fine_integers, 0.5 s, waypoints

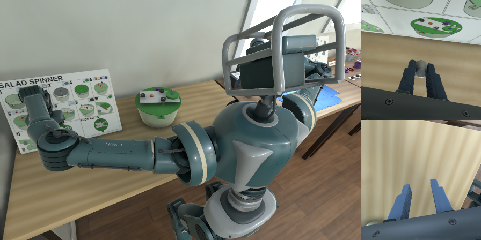R 359 -293 203, 0 -1 -100, -93 -38 0, 34. L 450 595 87, -1 1 -100, -15 -99 -1, 19. Base. Camera -211 410 695, 63 -38 -68, -45 -89 9
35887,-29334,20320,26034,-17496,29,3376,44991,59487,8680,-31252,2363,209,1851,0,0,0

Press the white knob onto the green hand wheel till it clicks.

35890,-29344,20321,26037,-17499,33,3376,46712,41989,15054,-29974,9307,193,0,-6,-4,-3
